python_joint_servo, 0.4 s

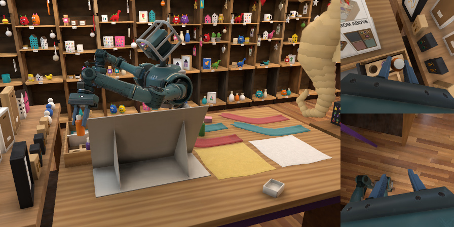R joints 119 73 -89 122 -76 97 35, 382 -294 140, 25 7 -97, 26 -97 0, 55. L joints 97 42 -72 64 -130 99 63, 631 432 162, 37 45 -81, 78 -63 0, 31. Torso joints 167. Base. Camera 791 1513 560, -45 -83 -33, -88 47 -1
right.servo_j([2.078, 1.278, -1.561, 2.125, -1.328, 1.695, 0.618])
right.gripper.move(0.055)
left.servo_j([1.691, 0.736, -1.257, 1.124, -2.264, 1.727, 1.104])
left.gripper.move(0.031)
torso.move(0.167)
base.move(0.000, 0.000, 0.000)

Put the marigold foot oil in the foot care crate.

left.servo_j([1.671, 0.570, -1.301, 0.826, -2.346, 1.691, 1.226])
left.gripper.move(0.025)
